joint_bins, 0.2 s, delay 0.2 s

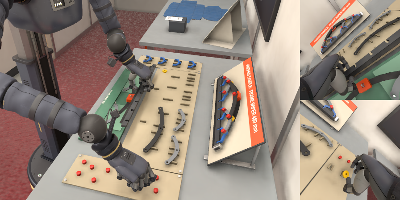R joints 55 52 -77 68 69 -32 11, 634 -379 29, 0 0 -100, 98 18 0, 19, tips 17 23 107, 17 70 108, 6 44 74, -10 40 66, -22 39 59. L joints 19 9 -53 108 -13 -97 60, 448 22 53, -2 4 -100, -98 -18 2, 14, tips 18 -27 107, 17 -66 108, 7 -45 63, -10 -43 56, -22 -42 51. Torso joints 767. Camera 865 -791 658, -34 74 -58, 90 43 2

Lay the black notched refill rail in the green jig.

128 129 128 129 128 128 128 50 128 128 128 128 128 128 128 128 128 128 128 128 128 128 128 116 125 115 137 115 118 134 0 128 128 128 128 128 128 128 128 128 128 128 128 128 128 128 128
